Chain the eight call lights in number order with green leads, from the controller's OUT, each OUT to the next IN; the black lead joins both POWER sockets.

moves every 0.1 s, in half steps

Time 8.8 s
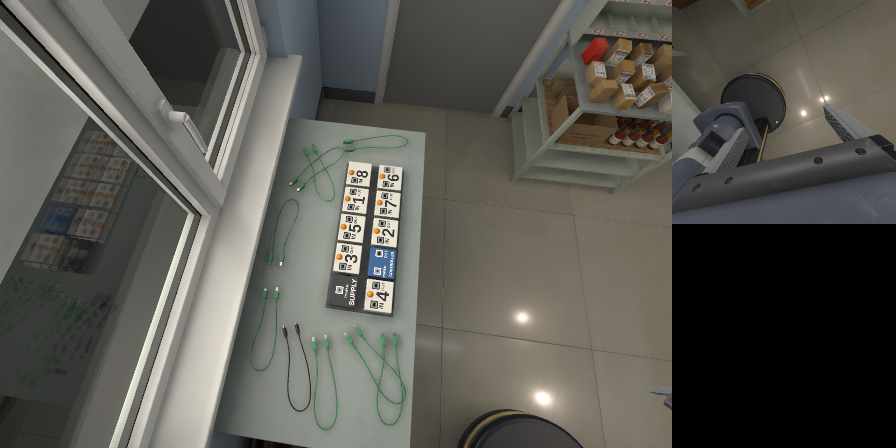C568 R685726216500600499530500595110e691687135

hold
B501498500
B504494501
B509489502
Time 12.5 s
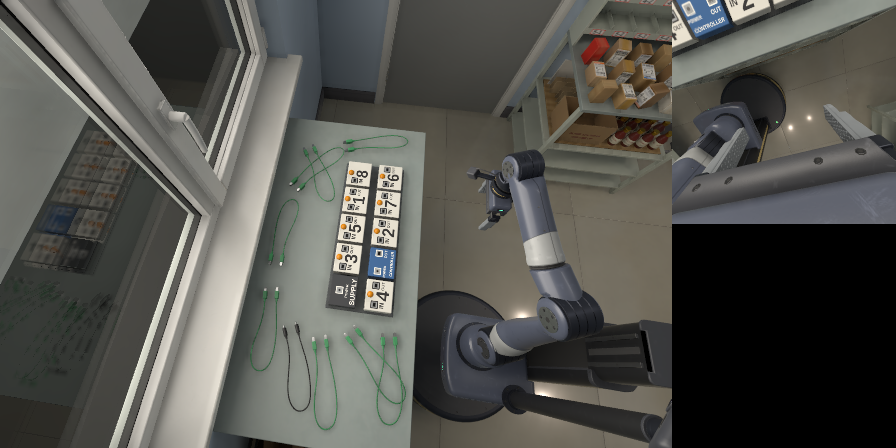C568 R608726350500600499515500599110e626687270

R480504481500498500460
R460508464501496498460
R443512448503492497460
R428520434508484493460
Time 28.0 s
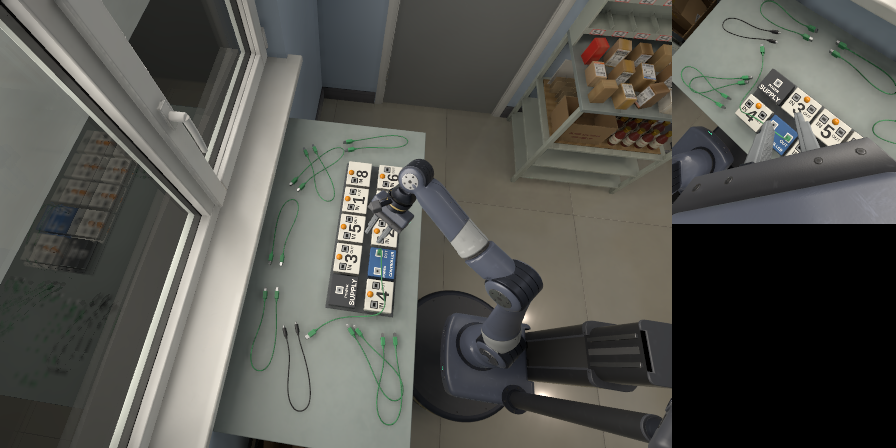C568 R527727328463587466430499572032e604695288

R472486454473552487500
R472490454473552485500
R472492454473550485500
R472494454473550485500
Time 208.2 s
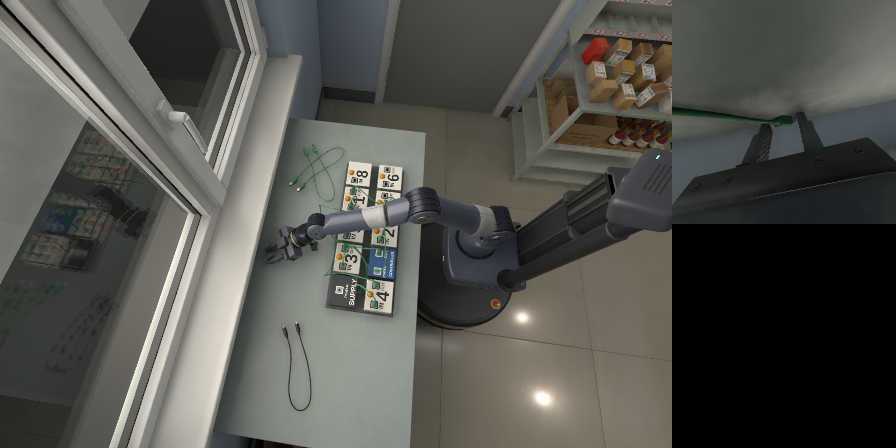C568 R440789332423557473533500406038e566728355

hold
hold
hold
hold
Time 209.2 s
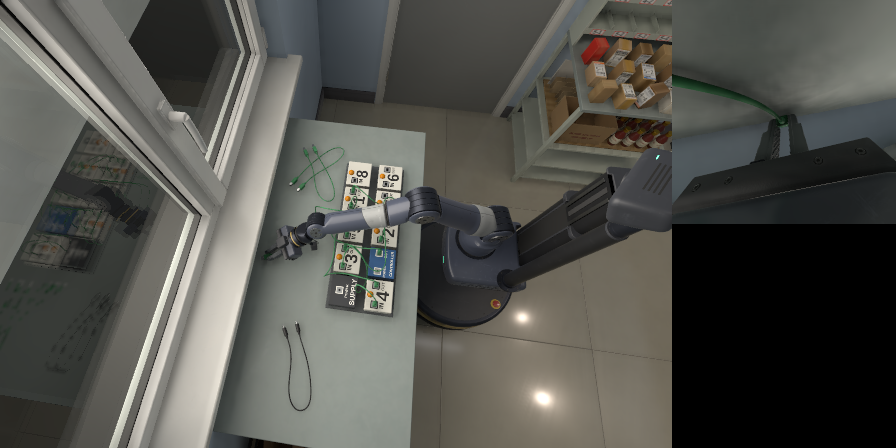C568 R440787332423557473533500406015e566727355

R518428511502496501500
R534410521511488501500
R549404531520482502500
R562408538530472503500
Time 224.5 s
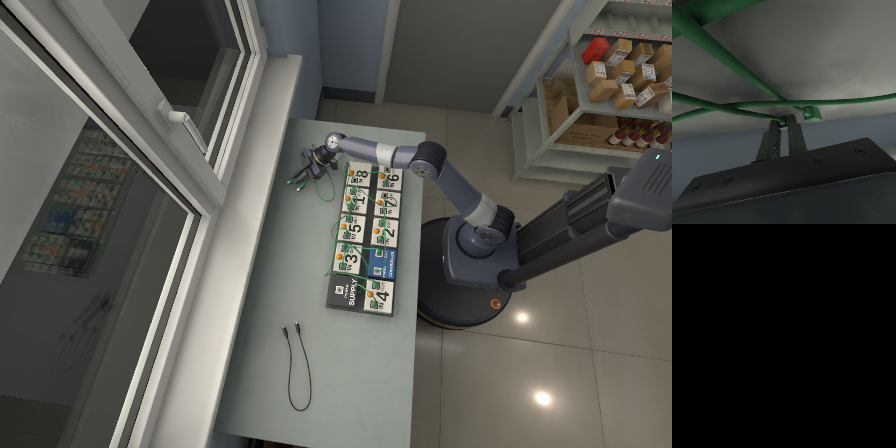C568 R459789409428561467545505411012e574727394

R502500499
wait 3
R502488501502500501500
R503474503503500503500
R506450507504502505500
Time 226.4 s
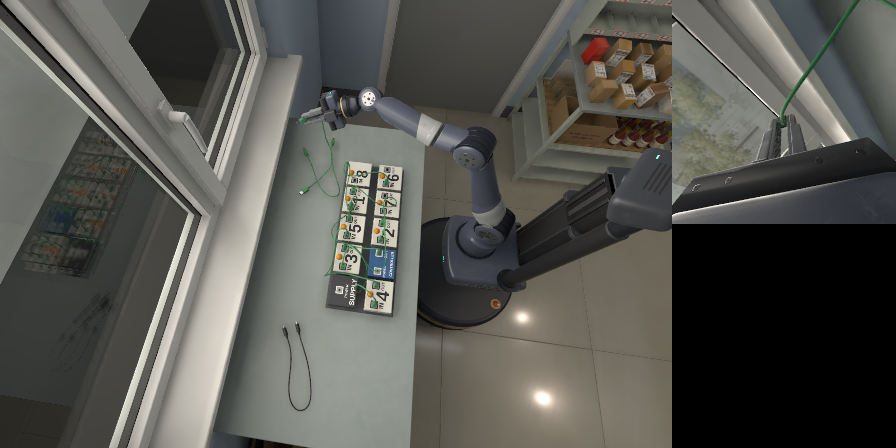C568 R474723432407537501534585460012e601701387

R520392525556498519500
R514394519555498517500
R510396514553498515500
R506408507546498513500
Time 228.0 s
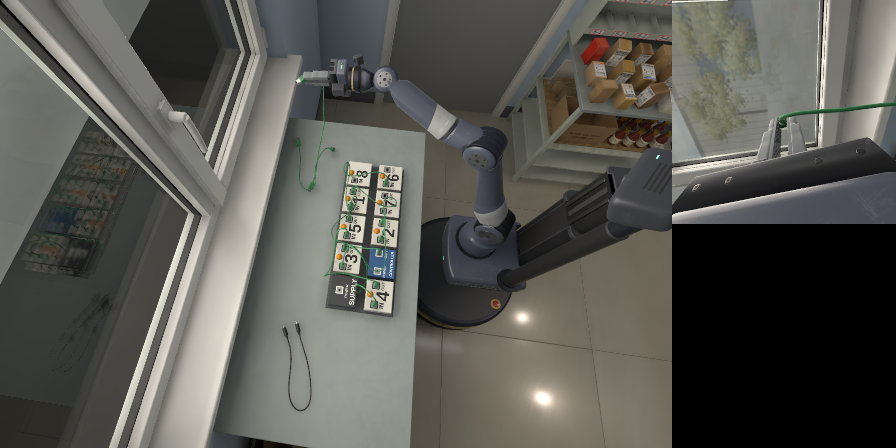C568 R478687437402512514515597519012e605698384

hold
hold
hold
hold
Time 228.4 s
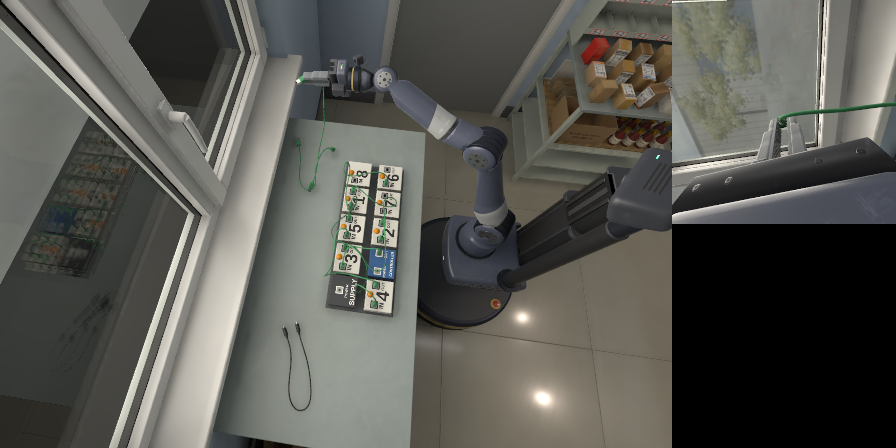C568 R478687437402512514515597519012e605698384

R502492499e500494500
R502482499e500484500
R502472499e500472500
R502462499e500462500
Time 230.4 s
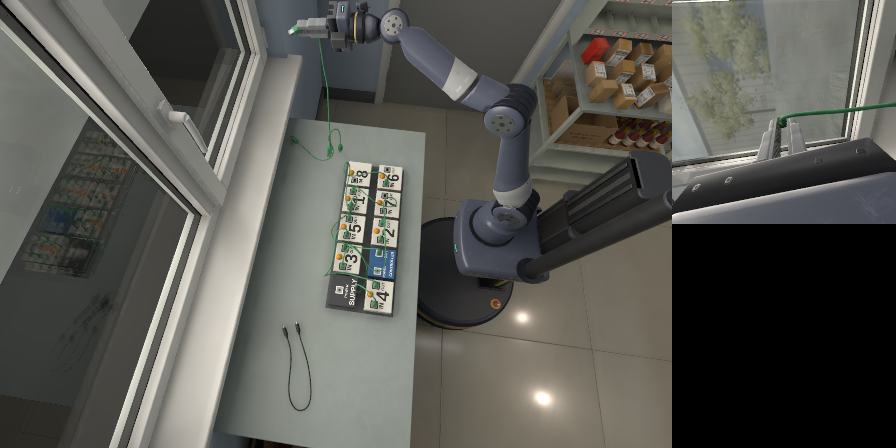C568 R478647437402512514515597519012e605659385

R502456499e500458500
R502458499e500458500
R502466499e502458499
R502478499e501466498
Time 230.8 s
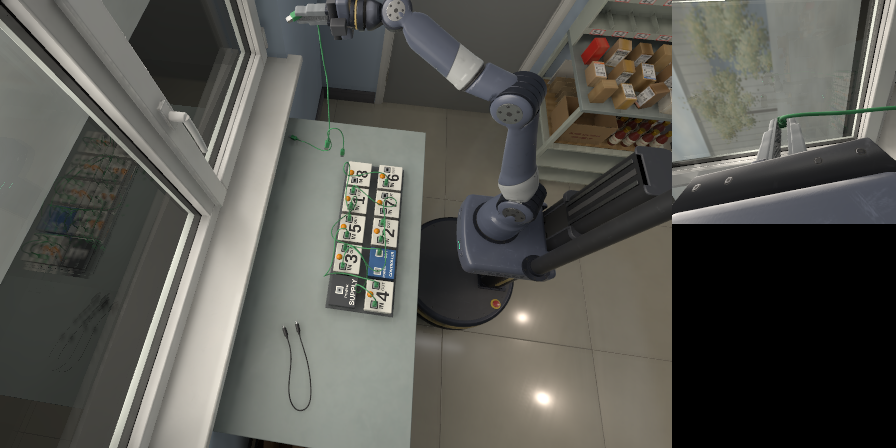C568 R477638437402512514515597519012e605650385

R502490499e502482499
hold
hold
hold
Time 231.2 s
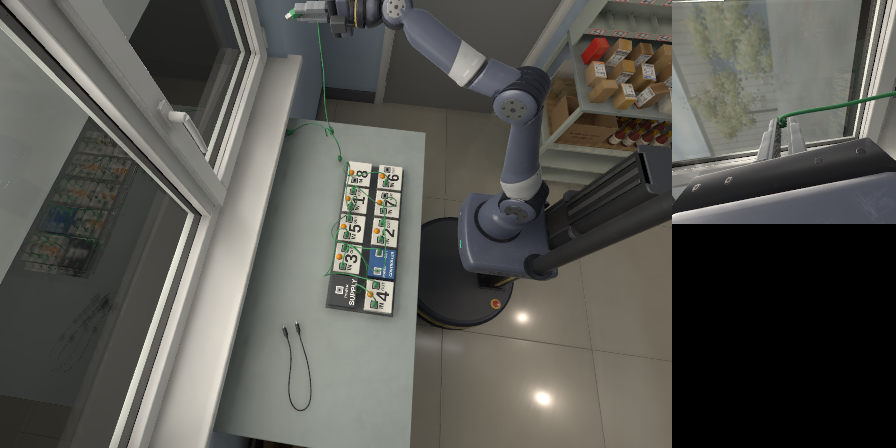C568 R477637437402512514515597519012e605648384

hold
hold
hold
hold
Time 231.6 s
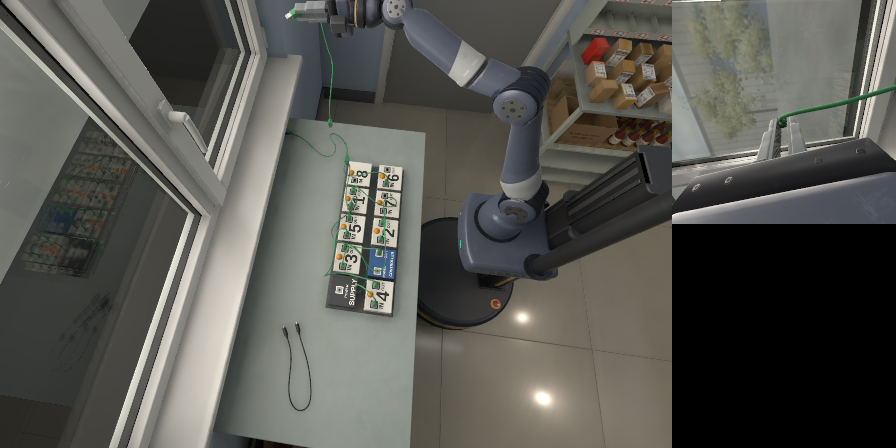C568 R477637437402512514515597519012e605648384

hold
hold
hold
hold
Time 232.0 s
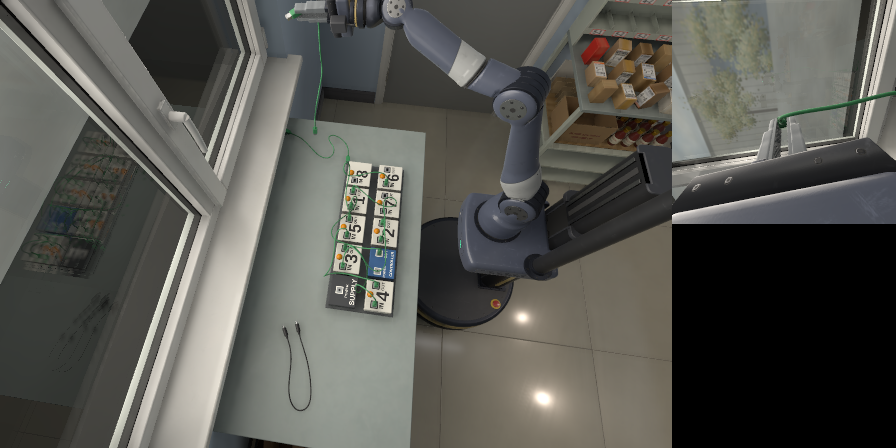C568 R477637437402512514515597519012e605648384

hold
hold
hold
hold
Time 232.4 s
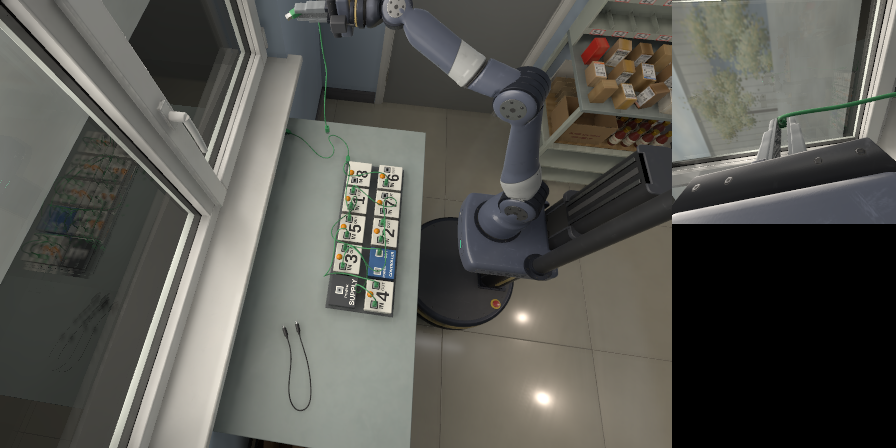C568 R477637437402512514515597519012e605648384

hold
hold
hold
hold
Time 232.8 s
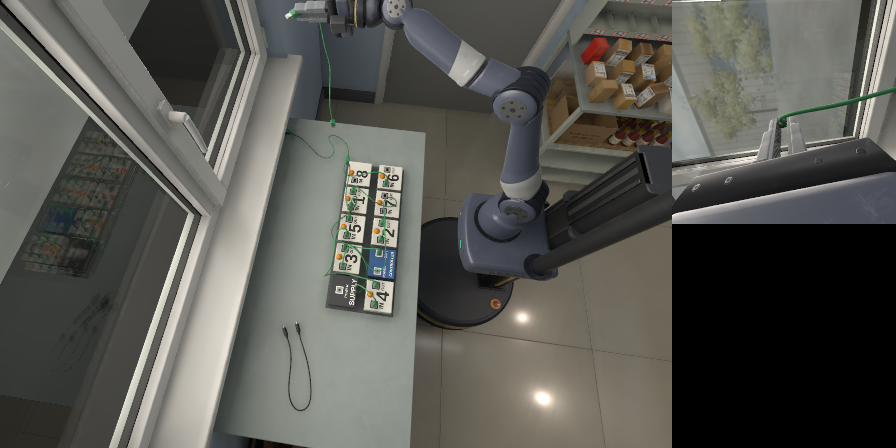C568 R477637437402512514515597519012e605648384

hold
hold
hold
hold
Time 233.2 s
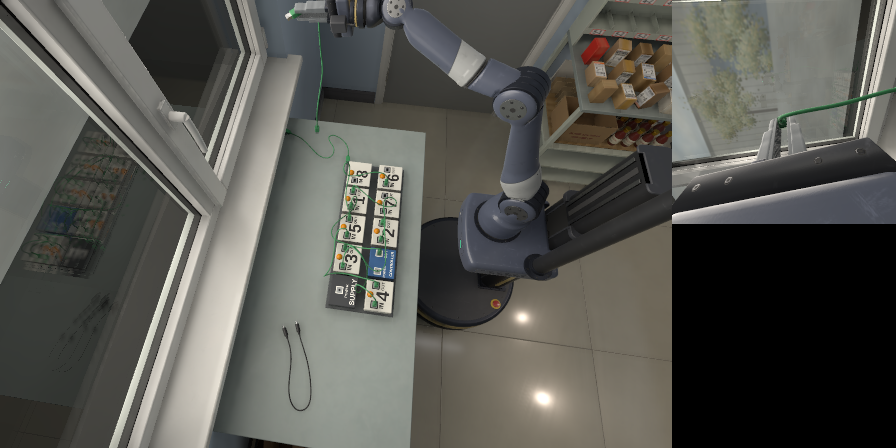C568 R477637437402512514515597519012e605648384

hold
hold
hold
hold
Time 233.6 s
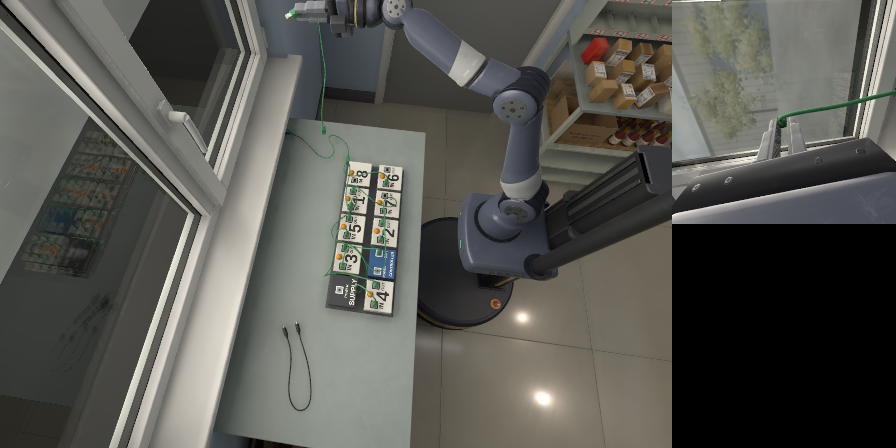C568 R477637437402512514515597519012e605648384

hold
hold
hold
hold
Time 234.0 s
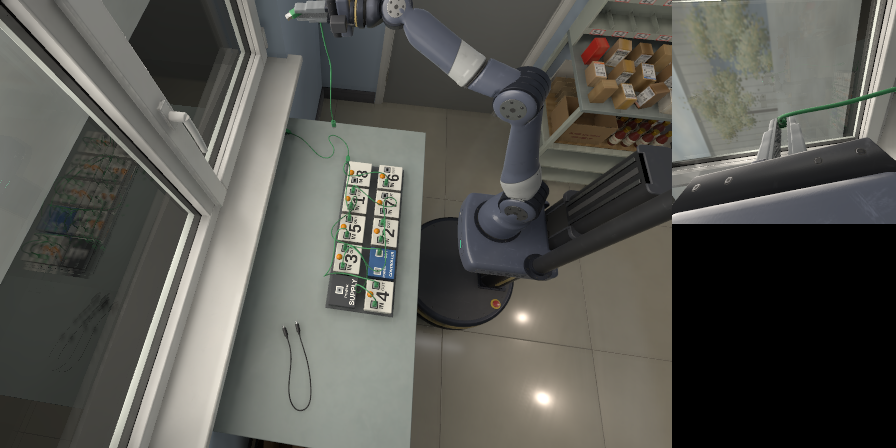C568 R477637437402512514515597519012e605648384

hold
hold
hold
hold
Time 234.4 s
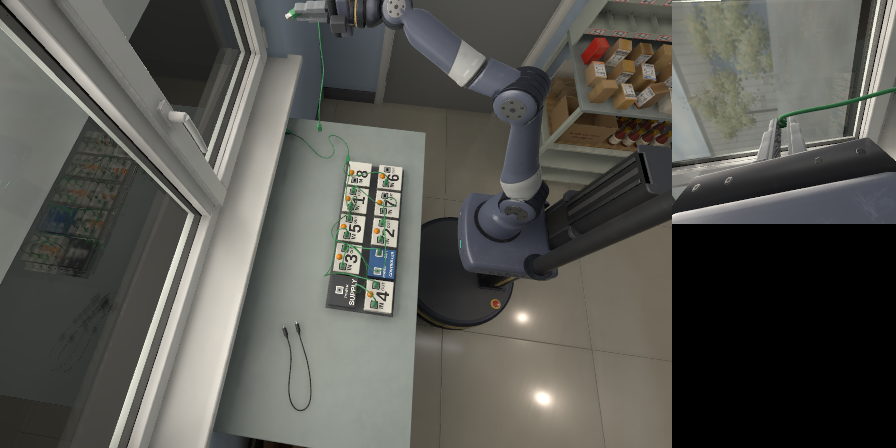C568 R477637437402512514515597519012e605648384

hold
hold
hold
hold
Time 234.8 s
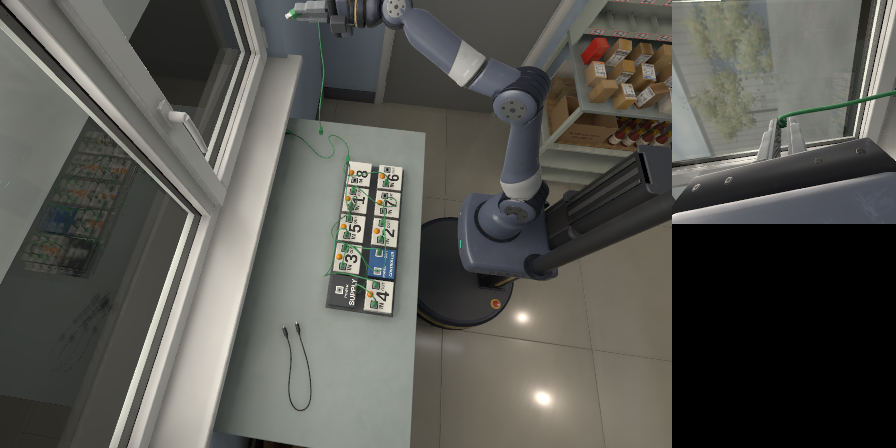C568 R477637437402512514515597519012e605648384

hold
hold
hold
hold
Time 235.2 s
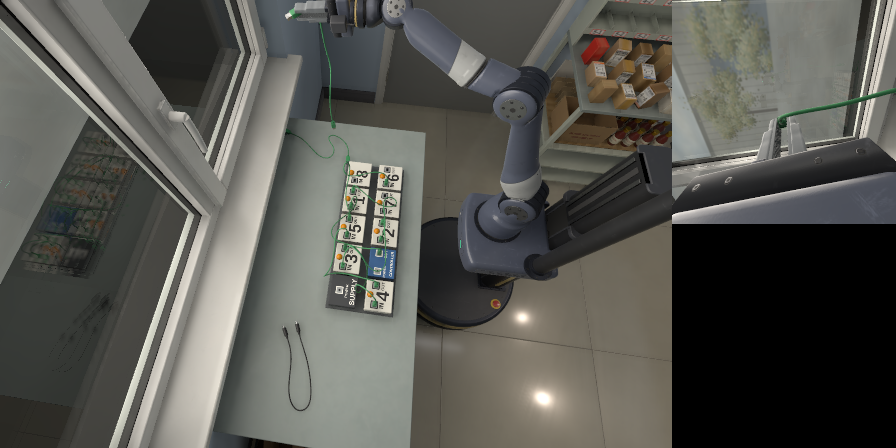C568 R477637437402512514515597519012e605648384

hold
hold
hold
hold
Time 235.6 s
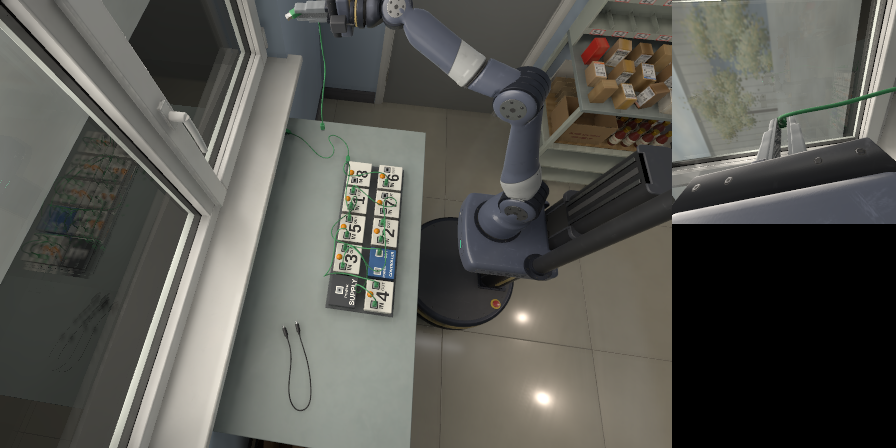C568 R477637437402512514515597519012e605648384

R499498498504498499500
R496498495510496497500
R491498490518494497500
R487498485526492496500
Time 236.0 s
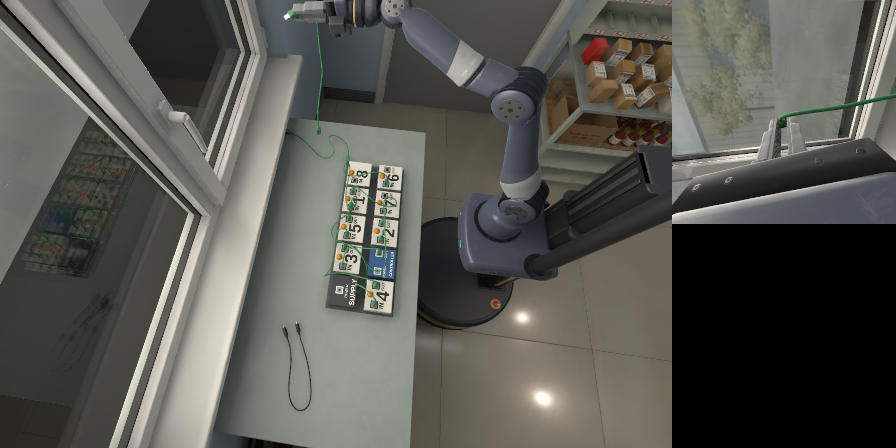C568 R476637436402513512516595527012e604648385

R485498484534490494500
R483498484544486493500
R481498485552484493500
R483498484556484491500
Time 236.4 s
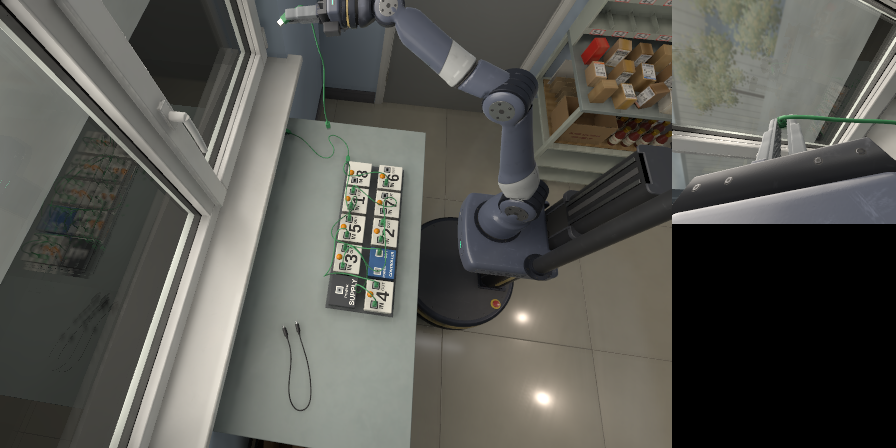C568 R472637432401515507516581557012e600651386

R485498484556484491500
R485498484556482493500
R485502484557482495500
R483506486557482495500
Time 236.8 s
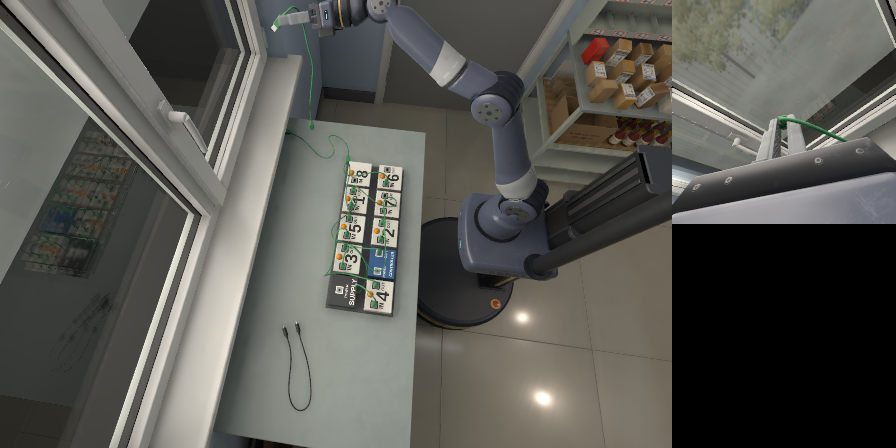C568 R468638429402518501510548587012e595655389

R485516484556482493500
R485532486557480489500
R488556487554478484500
R488582489552476480500
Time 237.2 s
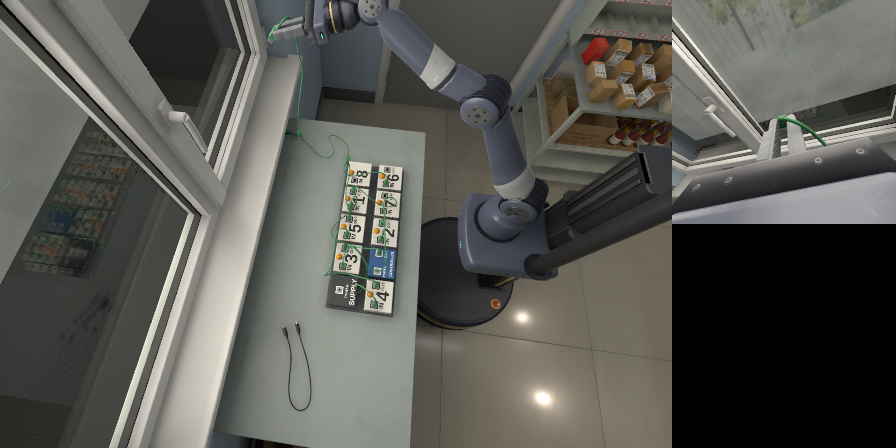C568 R464645426404527495497507600012e590659390

R496604493549474477500
R505620494546472473500
R512624498544470474500
R516626499542466473500
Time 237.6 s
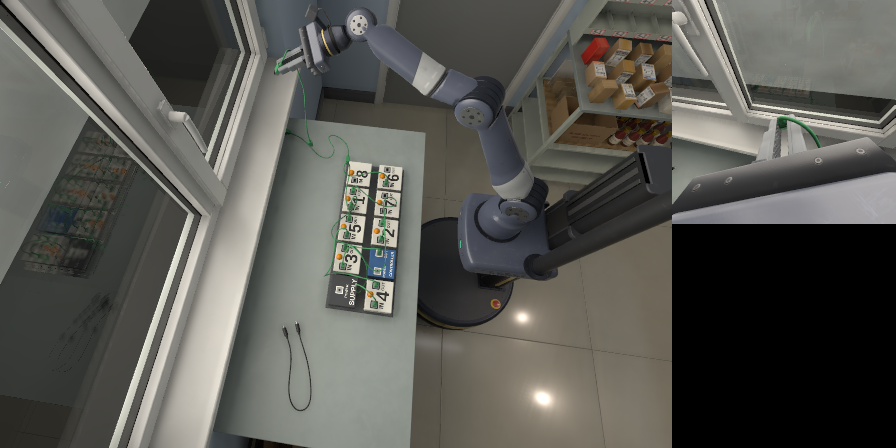C568 R464670425412546489475475594012e588661391

R523628499540462473500
R533622498538460474500
R555612496534460475500
R575602494530458476500
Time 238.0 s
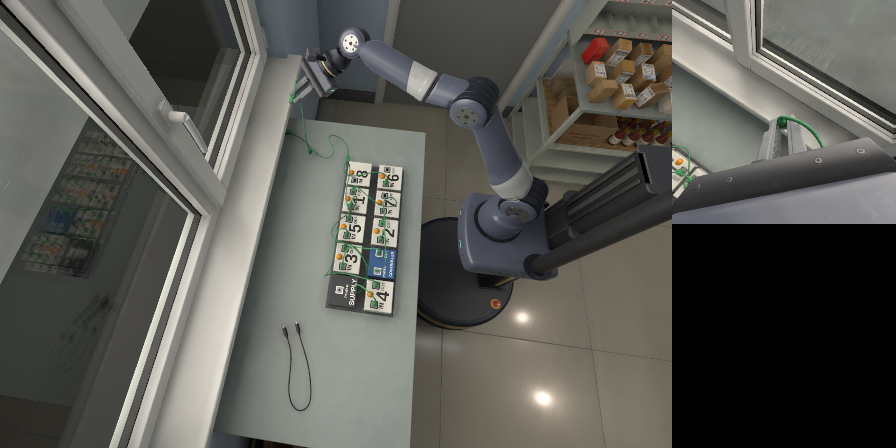C568 R471697424428567481444459572012e587662393

R594580493525458478500
R604566492523456480500
R615556493522454483500
R619550491518454484500
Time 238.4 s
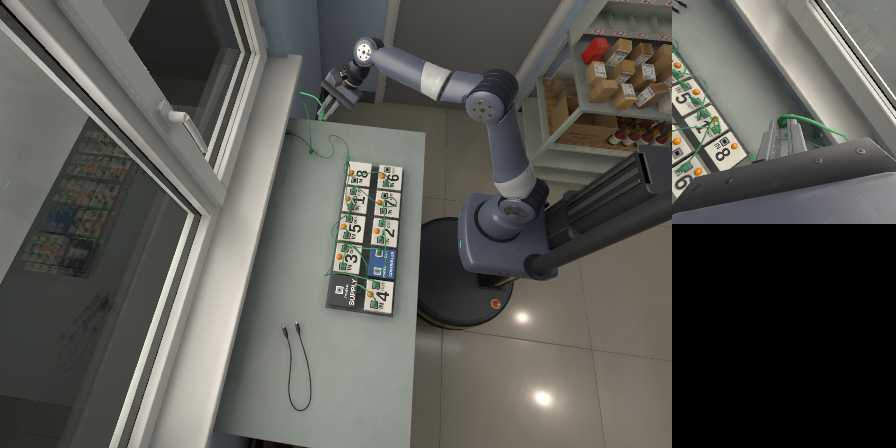C568 R493713423446580473419458541012e595656392

R620546491514456485500
R620544491509458487500
R622546490502464487500
R619550491498474486500
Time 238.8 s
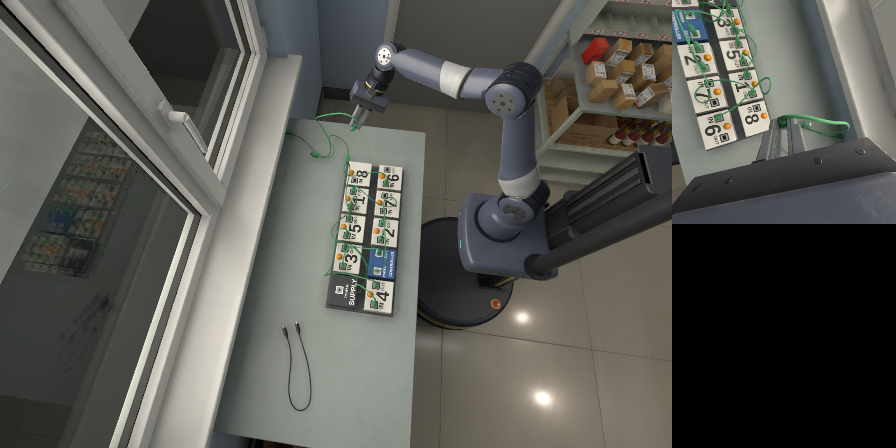C568 R519723421463586465407465512012e604650391

R615560493491482484500
R606570493485490484500
R590588494480498481500
R572602497479504477500
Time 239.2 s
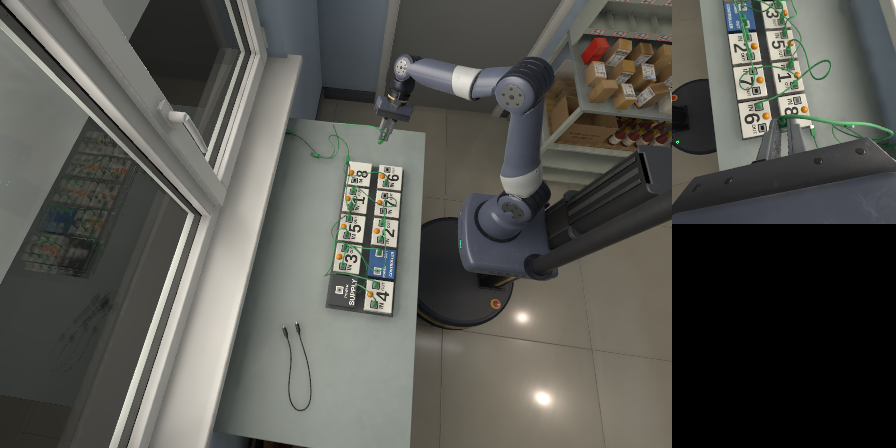C568 R542739419477585453403477506012e609650394

R552616499476506476500
R534616500477506478500
R520608498482504480500
R510586499488502487500
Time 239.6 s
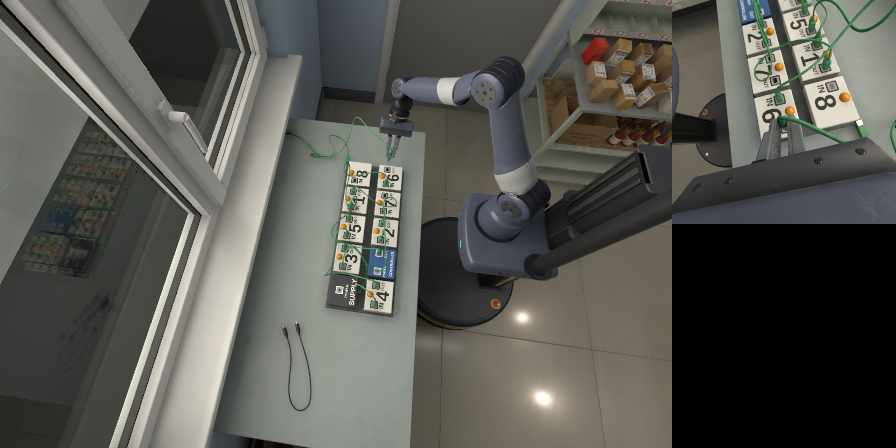C568 R550763419488579440401495512012e600661407

R504562499491500492500
R502536501494500495500
R502516499
hold
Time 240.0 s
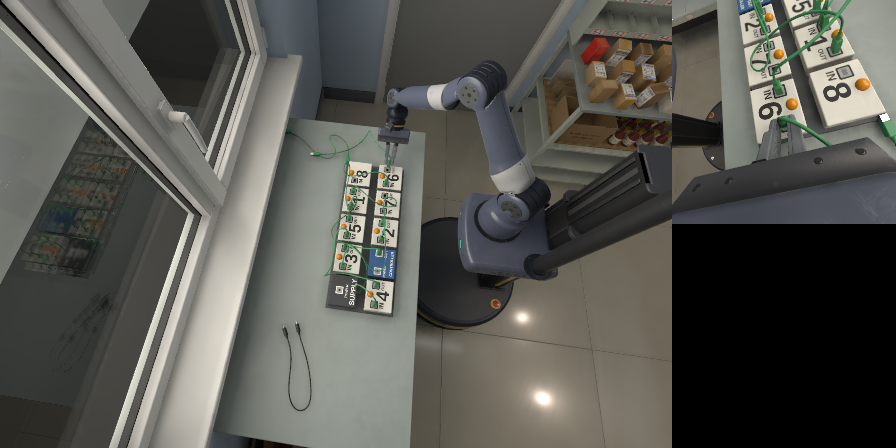C568 R551773419492576436401500513012e596668413

hold
hold
hold
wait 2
R500496500
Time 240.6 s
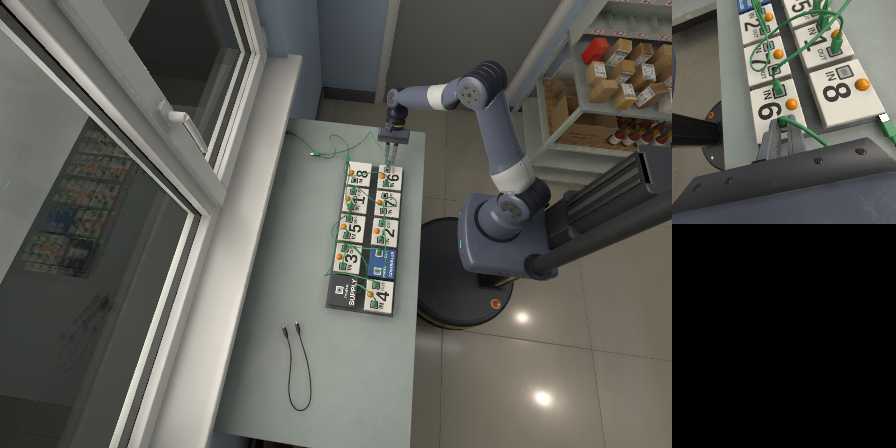C568 R551773419492576436401500513012e596668412

hold
hold
hold
R501502496502500499500
R502506491504500499500
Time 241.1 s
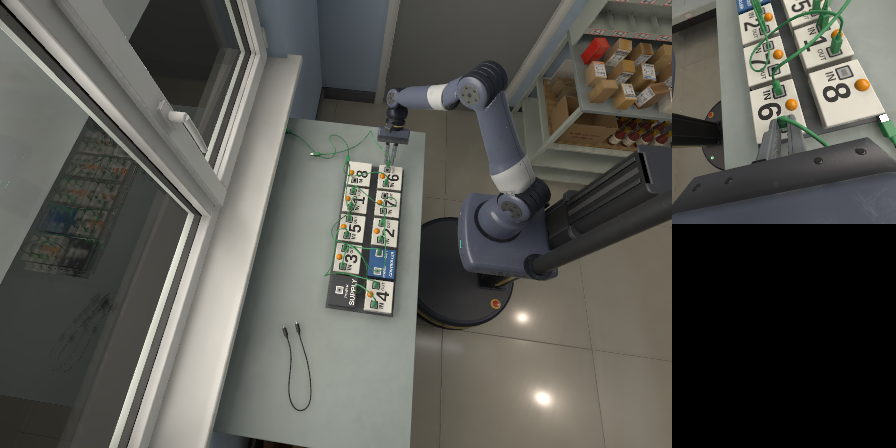C568 R550773419492577437401500513012e596668412

R502506491504500499500
R502506491504500499500
R502506493
R501506498
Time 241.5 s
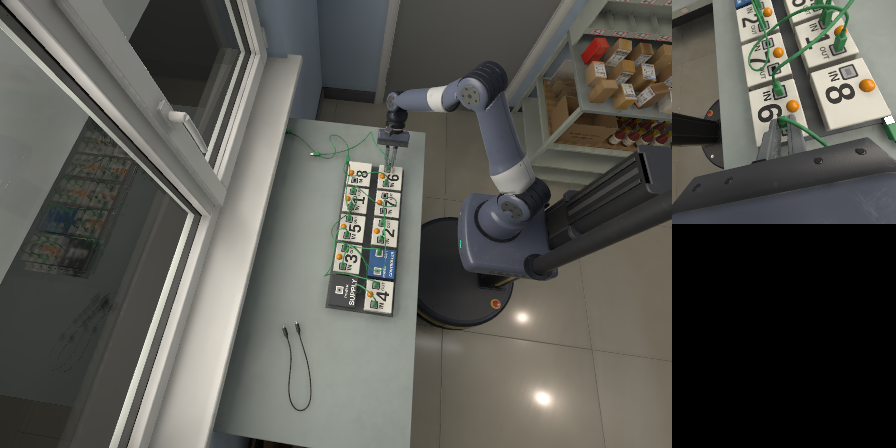C568 R551775417493578438401501513012e595667411

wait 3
R500500500
R500502500
R500504500
R502506499
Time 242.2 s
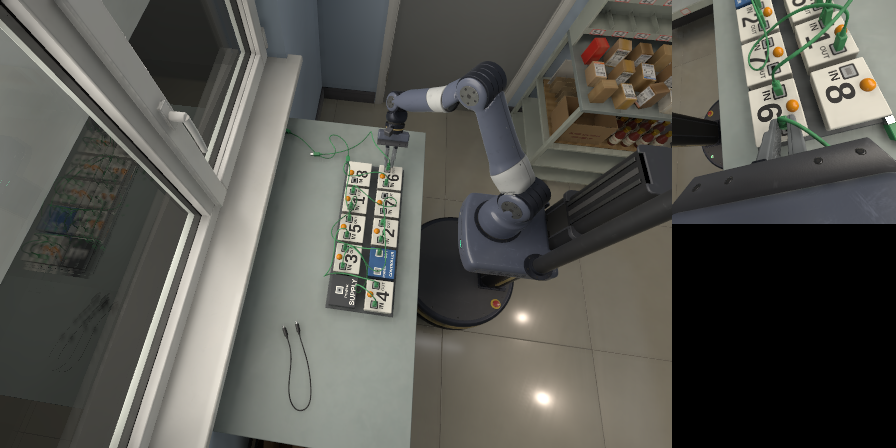C568 R551775417493578438401501513012e595668412

hold
R500504500
R502504499
R501504498
R501506498
R499506498
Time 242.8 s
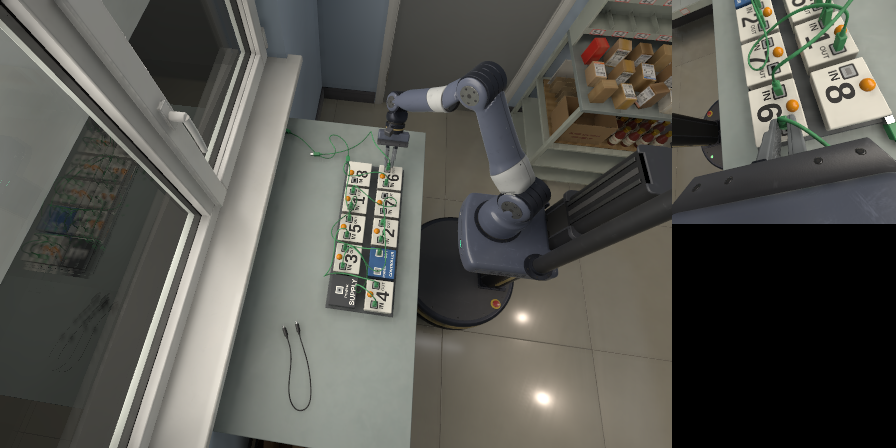C568 R551775417492578438401500513012e595668411

R498504499
R498504501
R500504500
R501506502
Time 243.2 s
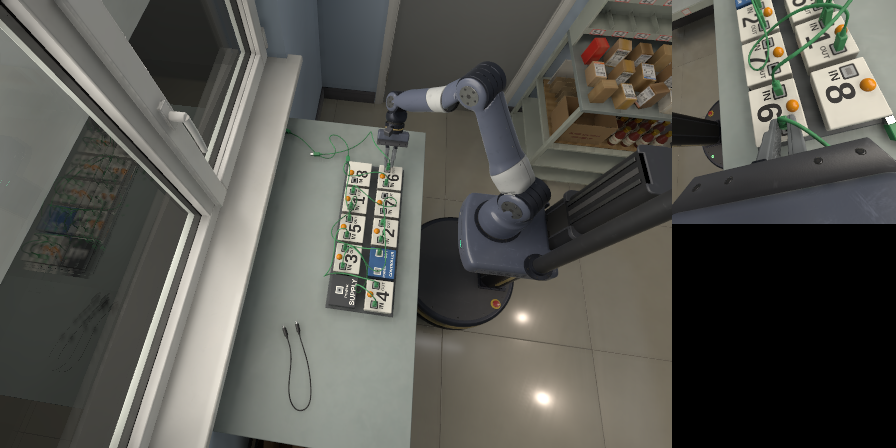C568 R551775417493578438401501513012e595668412

hold
R502504501
hold
R504504501
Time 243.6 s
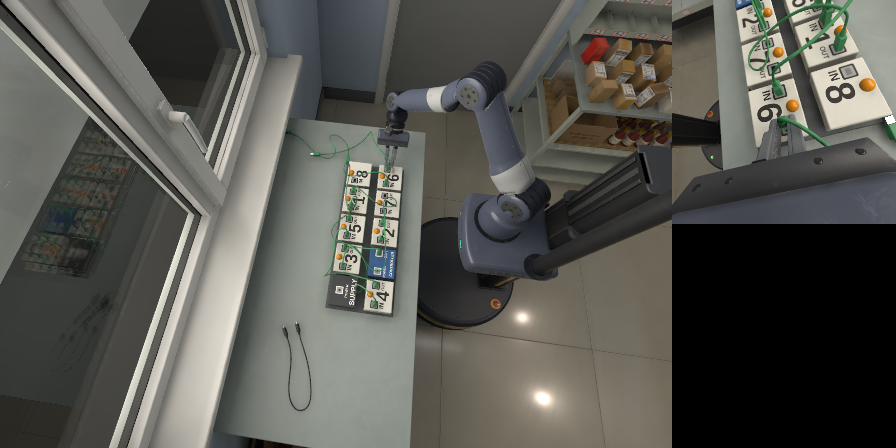C568 R551775417492578437401500513012e595668412

R504506499
hold
R503504497
R503504495
